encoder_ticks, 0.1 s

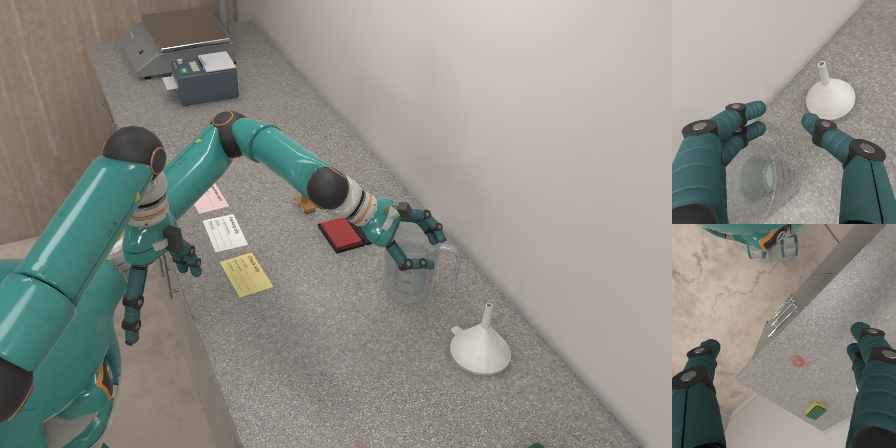R joints 158 37 -71 84 136 -106 3, 299 56 1236, 0 0 -100, 0 100 0, 126, tips 0 -75 146, 12 74 147, -12 74 147. L joints 119 106 -85 113 -119 64 -58, 593 464 1100, 76 29 -58, 1 -90 -44, 35, tips 0 27 146, 12 -26 147, -12 -26 146. Torso joints 409. Camera 779 -524 1914, -28 74 -61, 93 36 1
3848,2472,1241,3006,3601,843,2077,126,0,-75,146,12,74,147,-12,74,147,3407,3254,1086,3335,694,2771,1393,35,0,27,146,12,-26,147,-12,-26,146,409

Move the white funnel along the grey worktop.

3848,2472,1241,3006,3600,843,2077,126,0,-75,146,12,74,147,-12,74,147,3359,3230,1088,3390,538,2719,1731,36,0,27,146,12,-26,147,-12,-25,146,409
